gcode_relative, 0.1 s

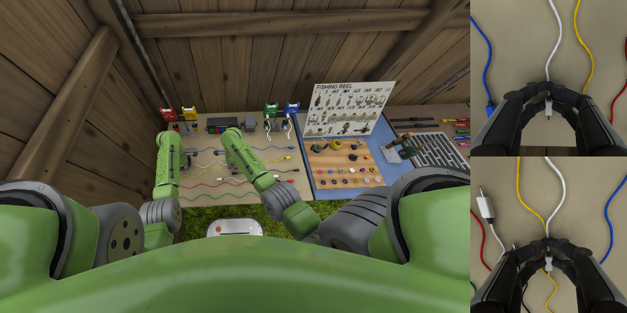R 452 -1 16, 0 0 -100, 100 -1 0, 0, tips 19 -5 146, 18 4 146, -18 11 145, -18 -11 145. L 453 255 15, 1 0 -100, -100 0 -1, 0, tips 18 2 145, 18 -6 147, -18 -10 145, -18 12 145. Base. Camera 95 -2 816, 45 -2 -89, -4 -100 0

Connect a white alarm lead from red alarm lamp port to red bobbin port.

T1 G91 G1 X0.0 Y0.8 Z7.7 A0.0 B0.0 C0.3 S0.0
T2 G91 G1 X0.0 Y0.2 Z8.0
